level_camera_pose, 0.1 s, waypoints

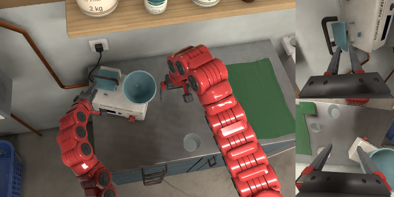R 102 811 377, 0 100 0, -99 0 -17, 80. L -217 916 463, 14 55 82, -11 84 -54, 26. Camera 1980, 0 91 41, 100 0 0
R526703344500600500401500483080 L446729366514555582489584446026

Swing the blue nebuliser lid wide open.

L447717373513563577487578439023
